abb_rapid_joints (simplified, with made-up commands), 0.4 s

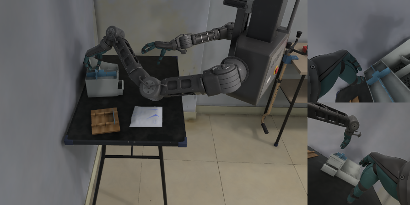R joints 67 42 -79 112 13 -30 65, 586 17 927, 46 44 -77, 61 48 63, 96, tips 15 -12 123, 21 106 124, 4 106 125, -13 107 122. L joints 65 25 -36 69 9 -96 50, 728 344 966, 4 13 -99, -76 -64 -12, 18, tips 15 -31 125, 21 -63 126, 5 -64 125, -13 -64 121. Torso joints 234. Base. Camera -270 1228 1737, 45 -65 -61, -82 -58 2
T_ROB_R: MoveAbsJ [67.0,42.4,-79.3,111.8,13.2,-30.1,64.9], v10, fine, tool0;
T_ROB_R: g_MoveTo 96.0;
T_ROB_R: Set_thumb [14.9,-12.0,123.1];
T_ROB_R: Set_index [21.1,105.7,124.2];
T_ROB_R: Set_middle [4.0,106.3,125.3];
T_ROB_R: Set_ring [-12.5,106.7,121.6];
T_ROB_L: MoveAbsJ [65.3,24.5,-35.6,69.2,8.7,-95.9,49.7], v10, fine, tool0;
T_ROB_L: g_MoveTo 18.0;
T_ROB_L: Set_thumb [15.4,-30.6,124.6];
T_ROB_L: Set_index [21.1,-63.4,125.7];
T_ROB_L: Set_middle [4.5,-63.8,125.3];
T_ROB_L: Set_ring [-12.7,-63.5,121.1];
Set_torso [233.9];
Set_base [0.0,0.0,0.0];

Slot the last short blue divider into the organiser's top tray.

T_ROB_R: MoveAbsJ [67.0,42.4,-79.3,111.9,13.2,-30.2,64.9], v10, fine, tool0;
T_ROB_L: MoveAbsJ [52.5,35.9,-28.4,93.1,12.7,-106.9,52.0], v300, fine, tool0;
T_ROB_L: g_MoveTo 18.1;
T_ROB_L: Set_thumb [15.4,-30.1,124.7];
T_ROB_L: Set_middle [4.5,-64.2,125.4];
T_ROB_L: Set_ring [-12.7,-63.6,121.1];
Set_base [-0.1,0.2,0.0];
